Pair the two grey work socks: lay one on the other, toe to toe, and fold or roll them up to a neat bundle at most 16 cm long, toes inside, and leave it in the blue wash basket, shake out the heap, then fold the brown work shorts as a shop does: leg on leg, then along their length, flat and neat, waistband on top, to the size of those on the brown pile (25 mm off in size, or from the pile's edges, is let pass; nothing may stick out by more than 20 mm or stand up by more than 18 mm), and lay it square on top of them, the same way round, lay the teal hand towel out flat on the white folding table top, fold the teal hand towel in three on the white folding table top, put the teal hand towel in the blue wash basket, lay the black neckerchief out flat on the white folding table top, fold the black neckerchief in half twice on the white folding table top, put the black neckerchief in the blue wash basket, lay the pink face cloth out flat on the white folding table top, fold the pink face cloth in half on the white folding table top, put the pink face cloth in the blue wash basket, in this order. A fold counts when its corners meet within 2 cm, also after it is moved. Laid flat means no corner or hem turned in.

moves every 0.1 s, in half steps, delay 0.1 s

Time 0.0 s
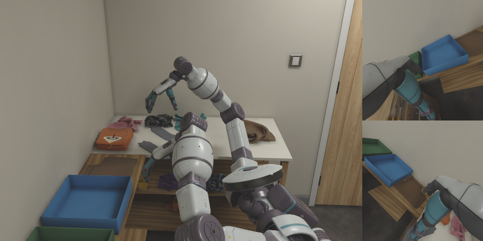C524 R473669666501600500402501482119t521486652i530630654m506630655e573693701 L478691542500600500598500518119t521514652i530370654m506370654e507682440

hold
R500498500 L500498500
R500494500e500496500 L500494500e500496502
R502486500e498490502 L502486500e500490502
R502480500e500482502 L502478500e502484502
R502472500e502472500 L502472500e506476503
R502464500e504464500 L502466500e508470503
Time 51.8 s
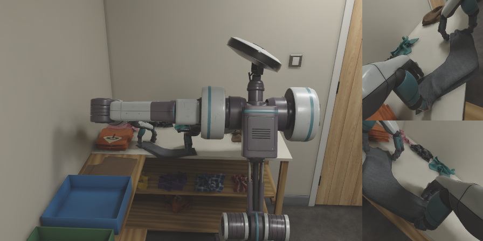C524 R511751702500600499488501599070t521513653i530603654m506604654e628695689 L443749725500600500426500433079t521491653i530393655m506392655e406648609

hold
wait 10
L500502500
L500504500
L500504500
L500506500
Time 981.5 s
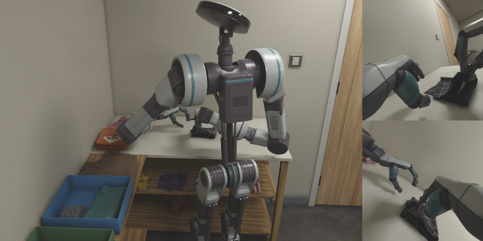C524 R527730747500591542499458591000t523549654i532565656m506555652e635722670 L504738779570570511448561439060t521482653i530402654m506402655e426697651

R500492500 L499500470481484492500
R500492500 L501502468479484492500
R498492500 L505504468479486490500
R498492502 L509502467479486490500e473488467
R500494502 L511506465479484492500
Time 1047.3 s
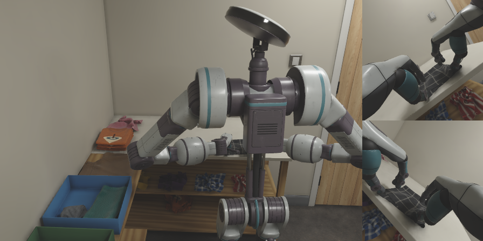C524 R600745699483584552474445580030t521533653i530583655m506584654e707694581 L568746693515584552477554419030t521467653i530417654m506417654e448700596

hold
hold
hold
R500502500 L500502500
R500504500 L500504500
R500504500 L500504500
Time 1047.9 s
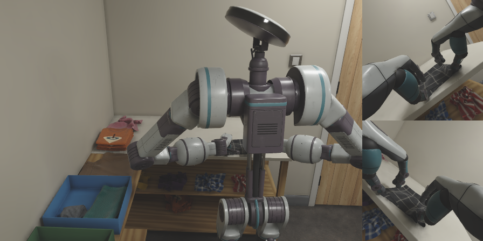C524 R600746699483584552474445580030t521533653i530583655m506584654e707695581 L567747693515584552477554419030t521467653i530417654m506417654e448700595

R500504500 L500504500
R500504500 L500504500
R500504500
L500502500
hold
hold
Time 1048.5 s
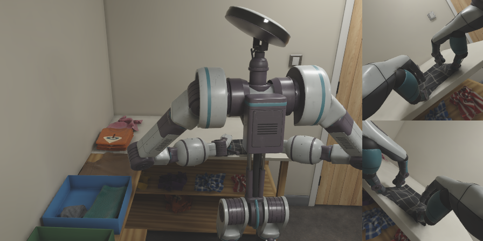C524 R600747699483584552474445580030t521533653i530583655m506584654e706695581 L567748693515584552477554419030t521467653i530417654m506417654e448701595

hold
R500502500
L500502500
R500504500 L500504500
R500504500 L500506500
R500506500 Lt500501500
L500504500
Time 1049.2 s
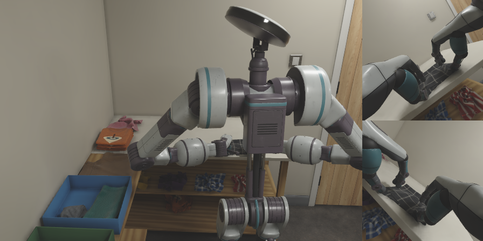C524 R600748698483584552474445580029t521534653i530583655m506584654e706695580 L567748693515584552477554419029t521466653i530417654m506417654e448701595

Lt500503500
hold
Rt500497501
Lt500504501
hold
Rt500496501 L500498502t501505501
L500494502
Rt500495501 L500494502
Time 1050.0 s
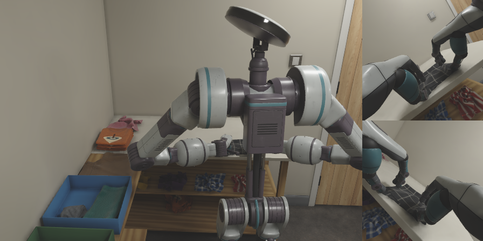C524 R600748698483584552474446580029t521534653i530583655m506584654e706695581 L567748693515584552477554419031t522468653i530417654m506417654e448701595

L502494504
L501496506t499499500
Rt500495501 L501498508t499498500
L499504506
Rt500495501 L500506504t500498500
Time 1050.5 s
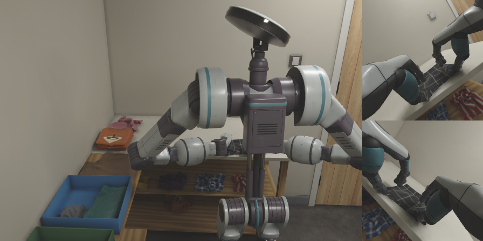C524 R600747698483584552474446580029t521534653i530583655m506584654e706695581 L568747694515584552477554419031t521468654i530417654m506417654e448701596

L500506502
Rt500494501
L500502500
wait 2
Rt500494500 Lt500501500
L500504500
L500506500
L500508500
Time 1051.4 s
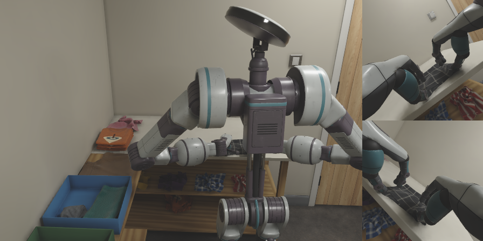C524 R600747698483584552474445580030t521533653i530583655m506584654e706695581 L567748694515584552477554419029t521466653i530417654m506417654e449701595

hold
Lt500503500
Rt500494501 L502504504t500504500
Rt500494502 Lt500505500
Lt500505501
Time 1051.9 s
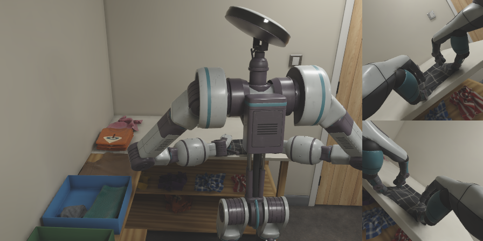C524 R600747698483584552474445580030t521533653i530583655m506584654e706695581 L568748694515584552477554419029t521466652i530417654m506417654e449701595

L500504500t500505501
hold
R500504500 L500504502
R500500500 Lt500506502
R502498500 L500502502
R502498502
Rt500496500 L500504502
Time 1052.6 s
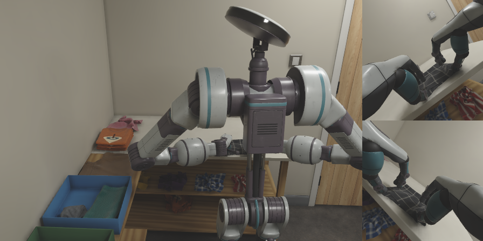C524 R600747698483584552474445580032t522531654i530583655m506584654e706695581 L568748695515584552477554419030t521467653i530417654m506417654e449701595

hold
Rt500498500 Lt500506501
R502502500t500499500
R504502500
R508502501t499500500
R510502501t499500500
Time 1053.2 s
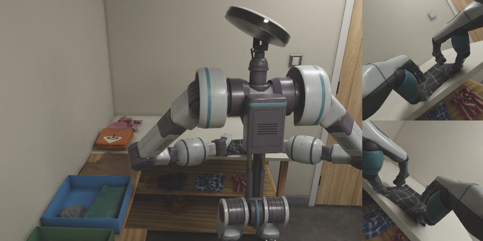C524 R601747698483584552474445580033t522530654i530583655m506584654e707695580 L568748695515584552477554419030t521467653i530417654m506417654e449701595

R510504501t499501500
R508502503
R508502503
R510502503
R510502501
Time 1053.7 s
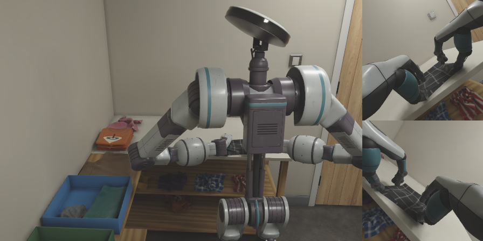C524 R603747699483584552474445580031t522532654i530583655m506584654e708694580 L568748695515584552477554419030t521467653i530417654m506417654e449701595

R510502501t499500499
R510504501
R510504501 Lt500506500
R510504501
R508502501
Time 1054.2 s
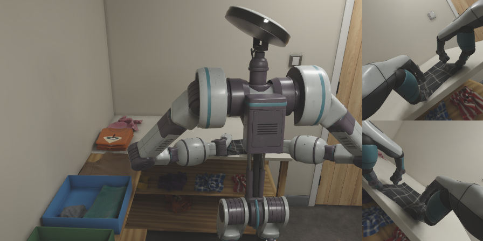C524 R605748699483584552474445580030t522533652i530583655m506584654e709693579 L568748695515584552477554419031t522468653i530417654m506417654e449701595

R506502501t499499501
hold
Rt499498501
hold
Lt499505501
R500500500 L500504500
R502496500 L500500498
R502492500 L500494498
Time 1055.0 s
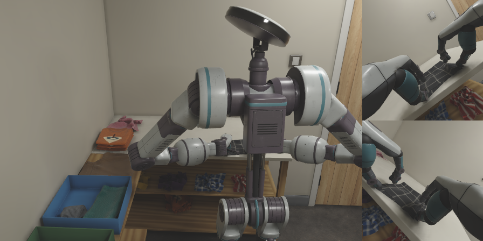C524 R606747699483584552474445580030t521533653i530583655m506584654e710692578 L568748695515584552477554419031t521468653i530417654m506417654e449701595

R500486502t499498500 L498488498t500504501
R498480500t500501500 L498482498t500502501
R500476500 L500478500t500497500
R500476500 L500478502t500495499
R500476500 L498478504
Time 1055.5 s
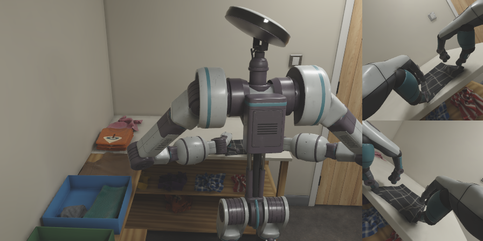C524 R606743699483584552474445580030t521533653i530583655m506584654e711690579 L568744694515584552477554419034t521471654i530417654m506417654e448700596

R500476500 L495478506e493488511
R500478500 L495478506e493488513
R500482500 L495484506e495490510
R500490500 L496490504
R500492500 L498492504
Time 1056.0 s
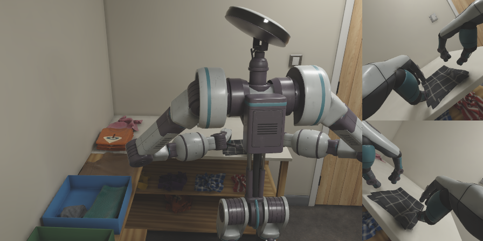C524 R606737699483584552474445580030t521533653i530583655m506584654e713687581 L567739696515584552477554419030t521467653i530417654m506417654e446698598

L500498502
hold
hold
R500500500
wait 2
R496500504
R491500509498504500500
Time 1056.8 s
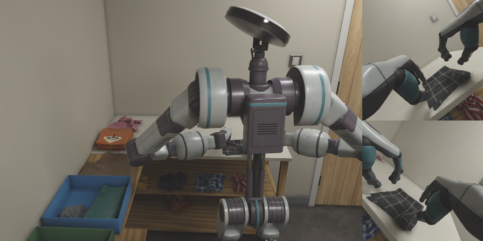C524 R606737699483584552474445580030t521533653i530583655m506584654e713687581 L566738696515584552477554419030t521467653i530417654m506417654e446697598

R482502517498506500500
R478504520498508500500
R476506522498508500500e470524525
R476508522496510500500e467524527
R476510520496510498500e466526523
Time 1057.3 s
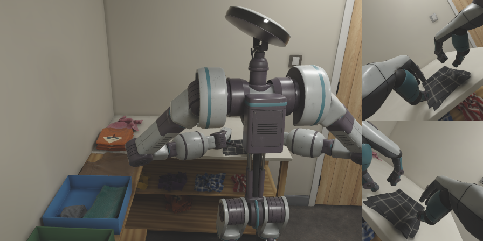C524 R602738703486585551479447582030t521533653i530583655m506584654e706693586 L566738696515584552477554419030t521467653i530417654m506417654e446697598

R479514514498510498500e465528515
R485518509498510498500
R487522507498510500500
R490522505498508500500
R492526501498506500500
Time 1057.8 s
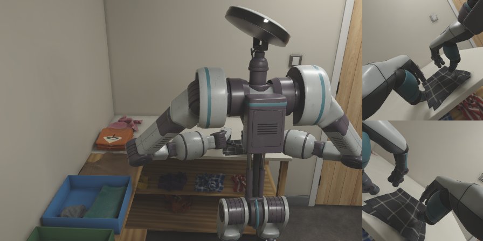C524 R597742707491586550486449585030t521533653i530583655m506584654e698700589 L566738696515584552477554419030t521467653i530417654m506417654e446697598

R496522502498504500500
R498518500
R500508500500502500500
hold
hold
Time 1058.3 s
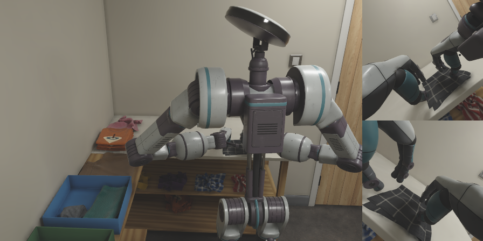C524 R597746707493587549488450586030t521533653i530583655m506584654e696702588 L566738696515584552477554419030t521467653i530417654m506417654e446697598

hold
R500502500
R500504500
R500506500
R500506500
R500506500
R500504500
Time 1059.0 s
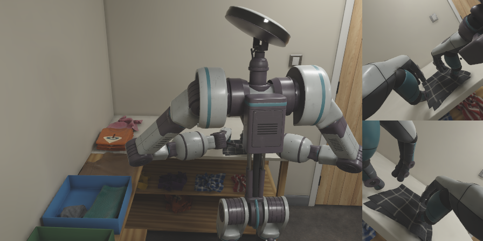C524 R597747707493587549488450586030t521533653i530583655m506584654e696703587 L566738696515584552477554419030t521467653i530417654m506417654e446697598

hold
hold
R500502500
R500504500t501499500
R500506500
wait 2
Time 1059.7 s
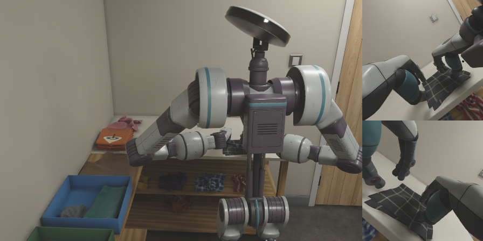C524 R597748707493587549488450586028t521535653i530583655m506584654e695703587 L566738696515584552477554419030t521467653i530417654m506417654e446697598

hold
Rt500497500
Rt500496500
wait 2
Rt501496501
R498504496
R497504490
R497504486t500495501
R497502484
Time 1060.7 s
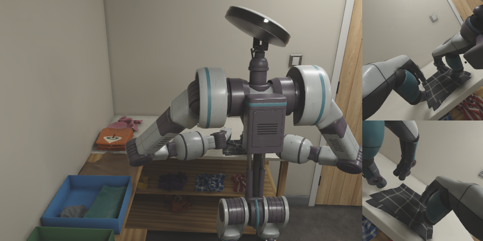C524 R596748705493587549488450586029t522534652i530583655m506584654e696703586 L566738696515584552477554419030t521467653i530417654m506417654e446697598

R497504484t500494502
R497504484
R497504486
R497504486t500493501
R497506486
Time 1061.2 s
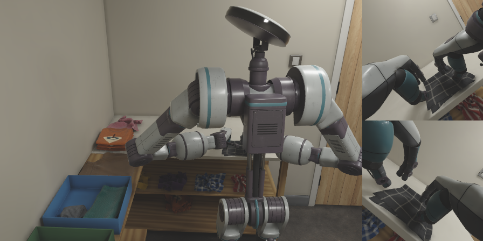C524 R596748701493587550488450586029t521534653i530583655m506584654e696703584 L566738696515584552477554419030t521467653i530417654m506417654e446697598

R497504484t500493501
R497504484t500493501
R497504484t500492501
R497506484
R497504486
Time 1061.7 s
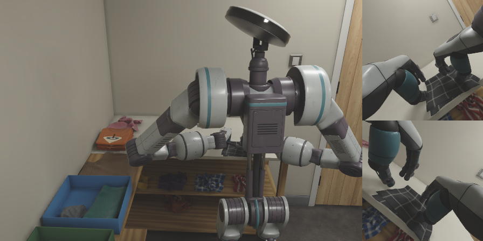C524 R595748698493587549488450586029t521534653i530583655m506584654e696704581 L566738696515584552477554419030t521467653i530417654m506417654e446697598

R499504490
hold
R500506498
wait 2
R500500498t500490501i500503500m500503500 L498500496
R500492498502498500500t501489501 L495500492502502498500
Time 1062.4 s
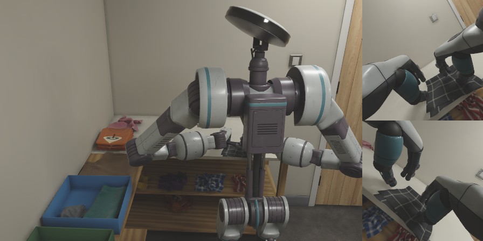C524 R595748696493587549488450586032t521532653i530584655m506584654e697704581 L566738696515584552477554419030t521467653i530417654m506417654e446697598

R502482498504498500500t501489501 L491500487506506499500
R502476496506496501500 L491500485508508497500
R503474494508496501500t499500500 L491502483508510497500
R503480490508496501500t499506499 L490502481508510497500
R501486484510498501500t499508499 L489502483508508497500
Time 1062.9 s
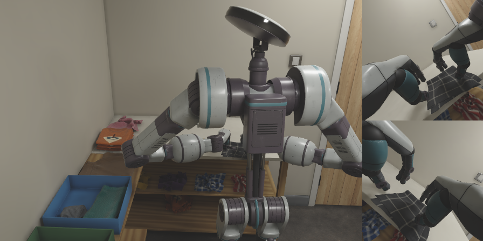C524 R595742695491584554486446583042t521524654i530586655m506586654e699702579 L564738692520580556473560425030t521467653i530417654m506417654e441696592

R502490476514500501500 L491502483506508497500
R501494466514500501500e506506458 L493502487504506496500
R500496460514500503500e506504454 L493502487504506498500
R500498456514500503500e504504450 L495502490506506499500
R500500456516500503500e501506446 L493500491506506499500
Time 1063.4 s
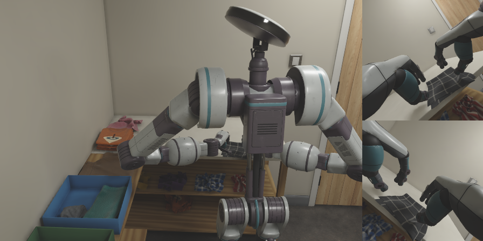C524 R595740687489577563487436576037t521529653i530586655m506586654e700703568 L563738689526577559470564430030t521467653i530417654m506417654e438695587

R502502458516500501500 L493504489504506496500
R501504462514500501500 L493502489504506496500
R503512464514502503500 L495502490504506498500
R503522468516504503500 L495500490506506499500
R502530472516504501500 L495502490506506499500
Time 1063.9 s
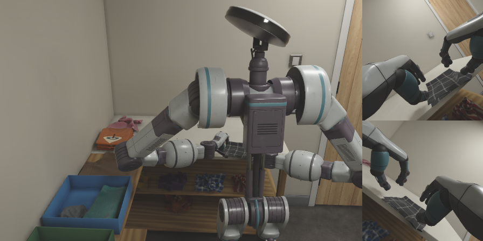C524 R596741678488567573489426566036t521529653i530586655m506586654e699705555 L561738686530574561467568434030t521467653i530417654m506417654e435694583

R502534476516504501500 L493502489504504498500
R501538486514504501500 L495500493504504498500
R500538498510502503500 L496500496e494496495
R501534512506500501500 L498502498502502498500e496496498
R502530520504500500500 L500500498
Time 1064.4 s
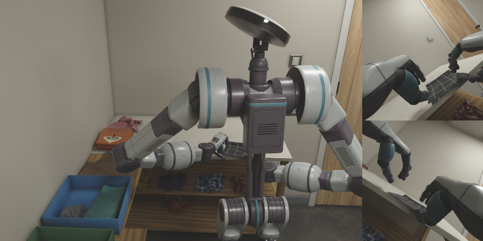C524 R596750676489559580491419558036t521529653i530586655m506586654e694709551 L560738684533571562466570437030t521467653i530417654m506417654e434694580

R502518528
R502506528502500500500
R502492522
R501486510
R502482502
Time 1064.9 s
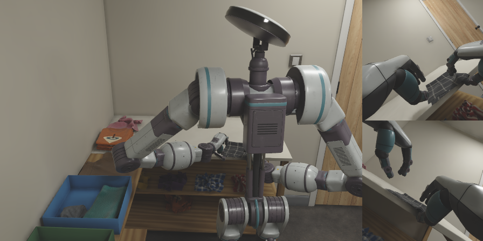C524 R597750682489557581491418557036t521529653i530586655m506586654e692710554 L560738684533571562466570437030t521467653i530417654m506417654e434694580

R500482500e510494505
hold
R500496500
hold
hold
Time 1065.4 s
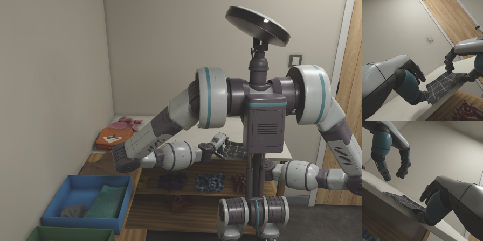C524 R597748682489557581491418557036t521529653i530586655m506586654e693710554 L560738684533571562466570437030t521467653i530417654m506417654e434694580

R500500498
R499498494
R499498494
R499498494
R499498494
R499498494
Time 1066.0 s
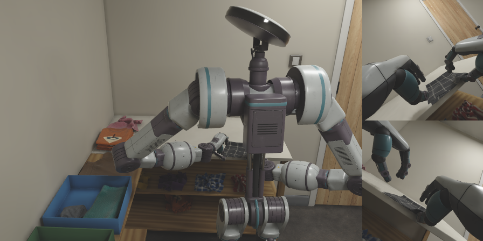C524 R597747680489557581491418557036t521529653i530586655m506586654e694709554 L560738684533571562466570437030t521467653i530417654m506417654e434694580

hold
R500500498
hold
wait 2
R500498498
R502496496
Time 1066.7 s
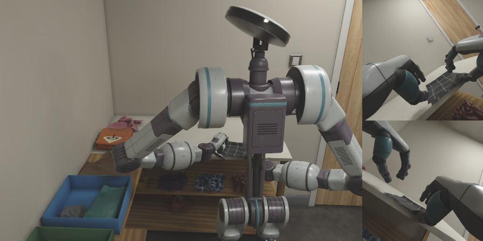C524 R596747679489557581491418557036t521529653i530586655m506586654e694709553 L560738684533571562466570437030t521467653i530417654m506417654e434694580

R502496496
R502496496
hold
hold
hold
R499494506496500502500
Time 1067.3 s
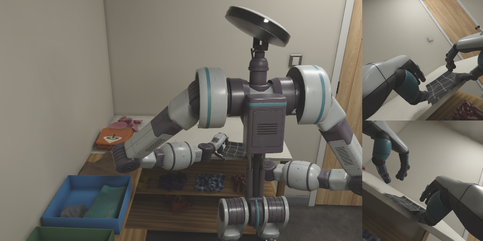C524 R597746679489557581491418557036t521529653i530586655m506586654e695709553 L560738684533571562466570437030t521467653i530417654m506417654e434694580

R499488510494500501500
R499486512494500499500
R499490510494500497500
R499492512492500499500
R499492512492500499500
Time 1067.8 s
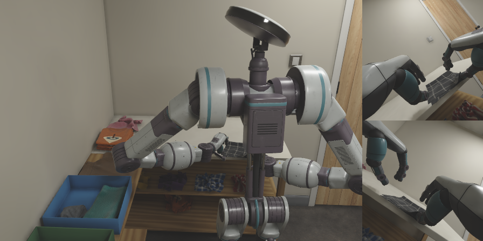C524 R597744681489562578491422562036t521529653i530586655m506586654e695708554 L560738684533571562466570437030t521467653i530417654m506417654e434694580

R501494510492500499500
R501496510492500499500
R501496512494500499500
R499496512494500499500
R501498512492500499500
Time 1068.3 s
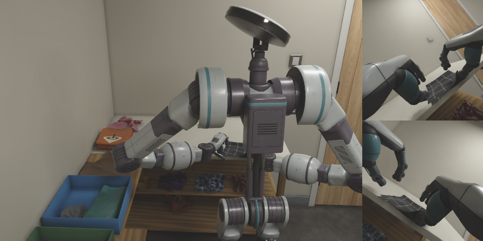C524 R597743684489567573491426566036t521529653i530586655m506586654e695708557 L560738684533571562466570437030t521467653i530417654m506417654e434694580

R501498512492500497500
hold
hold
hold
hold
R500500500496500500500t500503500i500496500m500497500
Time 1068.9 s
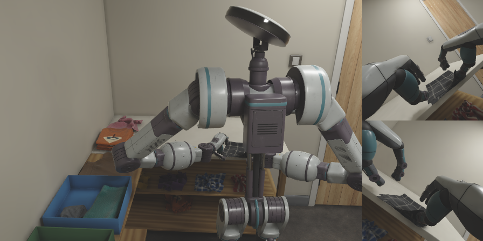C524 R597743685490570571490428569036t521529653i530586655m506586654e696708559 L560738684533571562466570437030t521467653i530417654m506417654e434694580

R500502500492500499500t500505500i500494500m500495500
R500504500488500499500
R500506500488500499500t500505500i500494500m500495500
R500504500488500499500t500504500i500494500m500495500
R500502498488500499500t500504500i500494500m500495500
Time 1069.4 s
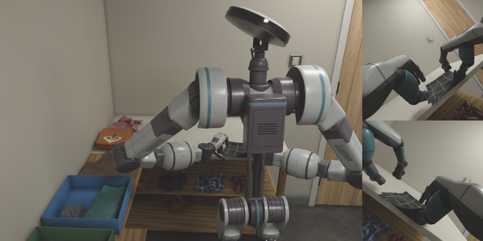C524 R597744685491576564489435575022t521536653i530577655m506579654e697706562 L560738684533571562466570437030t521467653i530417654m506417654e434694580

R500502498488500499500t500504500i500494500m500495500
R502504498488500499500t500505500i500494500m500495500
R502504500488500497500t500505500i500494500m500495500
R500502500488500497500t500505500i500494500m500495500
R500500498488500499500t500505500i500494500m500495500
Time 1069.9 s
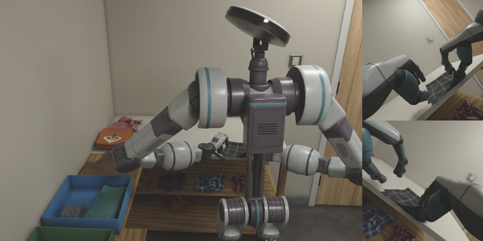C524 R597745685492582556488443581007t522543653i530568655m506571654e699705566 L560738684533571562466570437030t521467653i530417654m506417654e434694580

R500502496488500499500t500505500i500493499m500495500
R500504496488500499500t500505500i500494499m500495500
R500504498488500499500t500506500m500495500
R500502498t500507499m500495500
Rt500504499m500497500
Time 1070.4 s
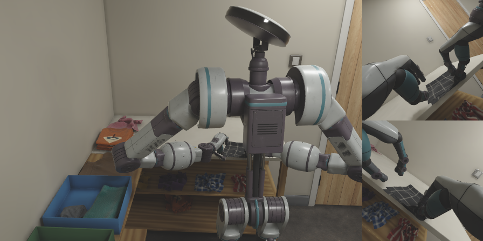C524 R597746683493587548488451586000t522546655i530565656m506566656e700703570 L560738684533571562466570437030t521467653i530417654m506417654e434694580

Rt501517495i499488496m500494497
Rt503529489i498480492m501491495
Rt504538483i498474488m501488493
hold
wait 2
R500496502502500500500e503498506
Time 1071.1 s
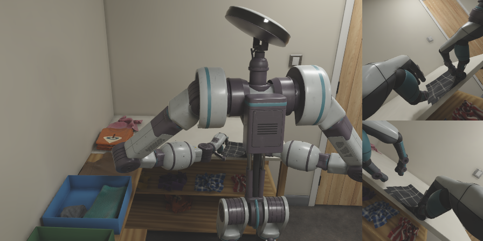C524 R597746683493587548488451586000t521546654i529564655m506565655e700703570 L560738684533571562466570437030t521467653i530417654m506417654e434694580

R500494502504500500500
R502492502506500501500
R502488500508500501500
R502488498510500501500
R502492498512500499500
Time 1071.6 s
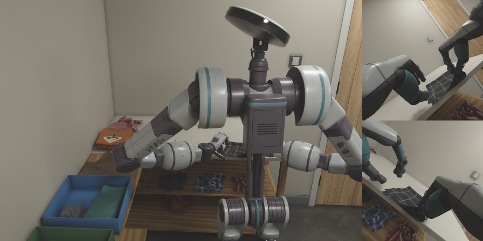C524 R597744684492584553488446584000t521546654i529564655m506565655e701703568 L560738684533571562466570437030t521467653i530417654m506417654e433694580

R504494498512502501500
R506496497512504501500
R510496495512504501500
R512498495512502501500
R514498495512502501500
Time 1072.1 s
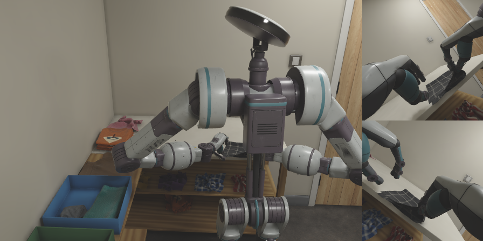C524 R599742683493578562490438578000t521547654i529564655m506563654e700704562 L560738684534571562466570437030t521467653i530417654m506417654e433694580

R515502493510502501500
R510502495508502501500
R508502497
R504500500502502500500
hold
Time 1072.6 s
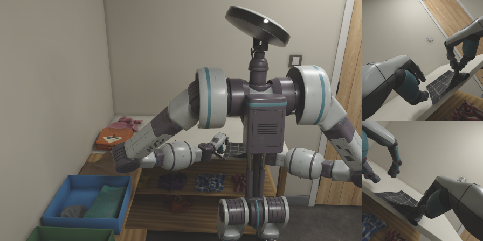C524 R602742682493575566492433574000t521547654i529564655m506561653e700704558 L560738684534571562466570437030t521467653i530417654m506417654e433694580

hold
hold
R500504496504500500500
R501506492508500501500
R499510490510500503500
R499508490510500503500
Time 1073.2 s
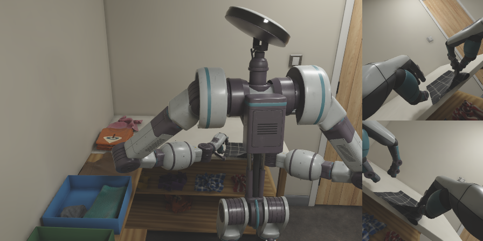C524 R602743682493572569492431572000t521547654i529564655m506561653e699706555 L560738684534571562466570437030t521467653i530417654m506417654e433694580

R499508492510500501500
R501510492510500501500
R499510492510500501500
R499508492510500501500
R499504494
